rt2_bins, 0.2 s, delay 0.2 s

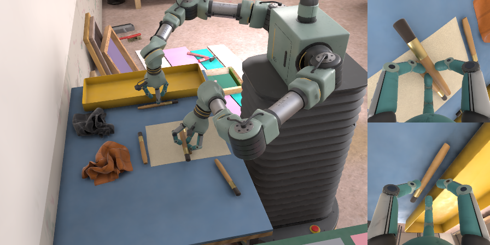R 563 -194 49, 0 -19 -98, 5 -98 19, 38, tips 0 -27 147, 24 14 147, -24 14 147. L 495 127 36, 43 -1 -90, 90 0 43, 18, tips 0 22 133, 12 -8 131, -13 -8 131. Base. Camera 619 1151 961, -10 -78 -62, -98 16 -5

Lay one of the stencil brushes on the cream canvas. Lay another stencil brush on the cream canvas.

0 127 128 126 128 128 128 186 128 128 128 128 128 128 128 128 128 120 112 127 126 118 128 249 128 128 128 128 128 128 128 128 128 128 128 128
